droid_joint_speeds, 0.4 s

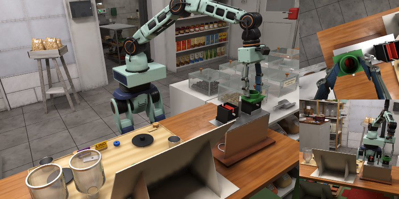R joints -28 52 -20 56 12 65 14, 687 201 253, 17 -3 -98, -4 -100 3, 63. Torso joints 438. Base. Camera 1256 -618 647, -80 45 -41, 52 85 -8

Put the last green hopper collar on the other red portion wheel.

[0.01, -0.04, 0.00, -0.05, -0.01, 0.09, 0.00, 0.55, 0.000, 0.000, 0.000, 0.000]
